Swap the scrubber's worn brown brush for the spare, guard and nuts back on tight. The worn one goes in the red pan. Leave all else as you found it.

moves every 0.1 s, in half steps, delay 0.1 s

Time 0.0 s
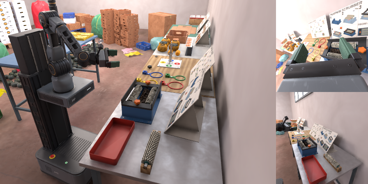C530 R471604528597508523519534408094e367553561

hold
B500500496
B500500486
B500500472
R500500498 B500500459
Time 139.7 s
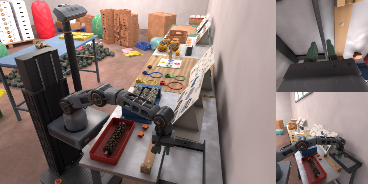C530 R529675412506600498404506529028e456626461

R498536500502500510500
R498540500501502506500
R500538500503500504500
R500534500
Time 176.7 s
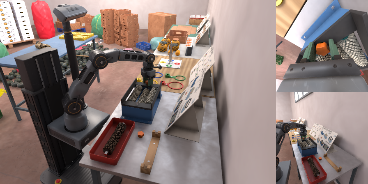C530 R518664560501600500565500424044e442602522

R502500500500494502500
R500500500500456500500
R500500498500414500500
R500500500500396500500
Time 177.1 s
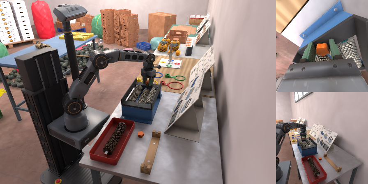C530 R518664560500600500580500440043e443603522

R500500500500392500500
R500500500500392500500
R500498500500392500500
R500500500500392502500
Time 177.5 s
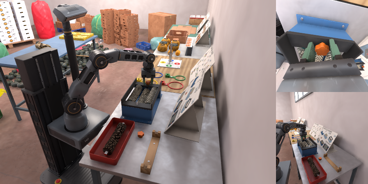C530 R518664560500600500599500516043e443602522

R500500500500392502500
R500500498500392500500
R500500498502392500500
R500500500502394500500
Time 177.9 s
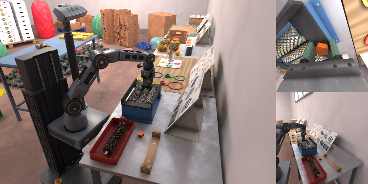C530 R518664560500600500556500583043e443603522

R500500500500394500500
R500500500500392500500
R500500500500392500500
R500500500500394500500
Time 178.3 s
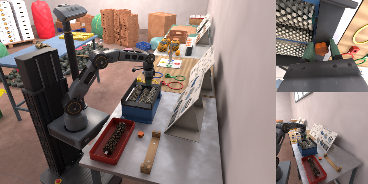C530 R518664560500600500480500598043e443602522

R500500500500392500500
R500500500500392500500
R500500500500392500500
R500500500500394500500
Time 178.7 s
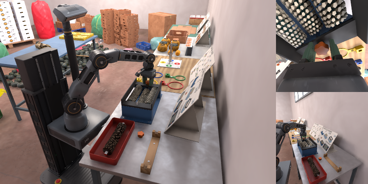C530 R518664560500600500415500553043e443602522

R500498500500394502500
R500500500500394500500
R500500500500392500500
R498498500500392500500
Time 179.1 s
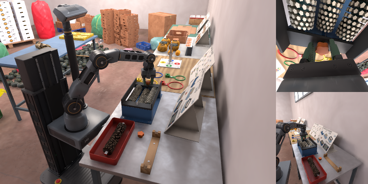C530 R518665560500600500403500476043e443603522

R500500500500394500500
R500500498500394500500
R500500498500392500500
R500500500502392500500
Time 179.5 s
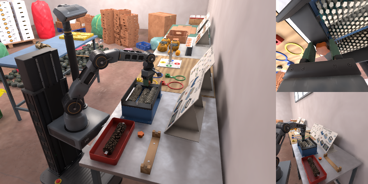C530 R518664560500600500451500413043e443603522

R500500500502400502500
R500500500500438500500
R500500500500480500500
R500500500500496500500
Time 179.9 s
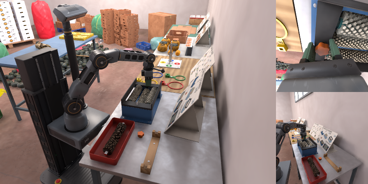C530 R518664560500600500507500400043e443603522

R500500500500500500460
R500500500500502500460
R500498500500500500460
R500500500500500500500
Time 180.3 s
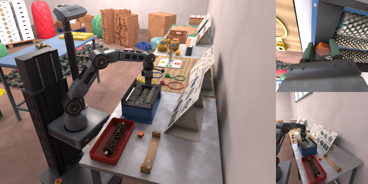C530 R518664560500600500507500400043e443603522

R500500500500500500460
hold
hold
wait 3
R498500502500546500500
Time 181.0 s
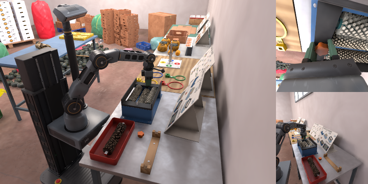C530 R518664560500600500507500400034e443603522

R498500502500590500500
R498500502500606500500
R498500502500608500500
R498500502498606500500
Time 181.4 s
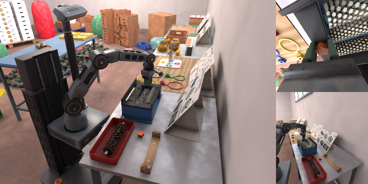C530 R518664560500600500447500415034e443602522

R499500504498606500500
R499500504498608500500
R499500504498608500500
R501500504500606500500
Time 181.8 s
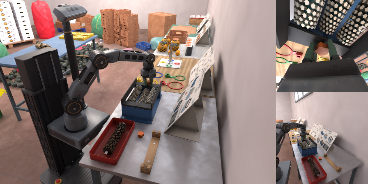C530 R518664560500600500402500478034e443602522

R501500504500606500500
R501500504500608500500
R501500504500604500500
R501500504500588500500
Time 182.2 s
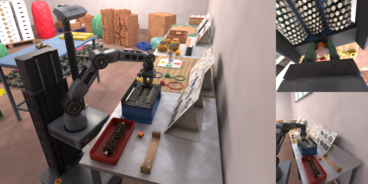C530 R518664560500600500416500554034e443602522

R501500504500570500500
R501500504500564500500
R501500504500564500500
R501500504498562500500
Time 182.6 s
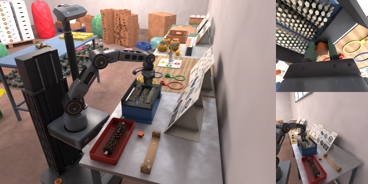C530 R518664560500600500455500589034e442602522

R501500504498558500500
R501500504500540500500
hold
hold
